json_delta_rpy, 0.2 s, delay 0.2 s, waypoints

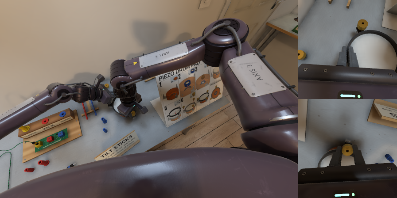R 395 37 875, 0 0 -100, -72 70 0, 26. L 534 117 867, 39 -59 -70, -84 -55 0, 4. Base. Camera 124 -8 1427, 53 -8 -85, -14 -99 0

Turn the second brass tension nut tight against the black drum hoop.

{"right": {"position": {"x": -0.2, "y": -0.3, "z": -0.1}, "rotation": {"roll": -0.2, "pitch": 0.1, "yaw": -18.1}, "grip": 0.36}, "left": {"position": {"x": -1.1, "y": -0.1, "z": 0.0}, "rotation": {"roll": 0.1, "pitch": 0.4, "yaw": -0.1}, "grip": 0.00}, "base": {"forward": 0.2, "left": -0.4, "turn_left": 0.0}}
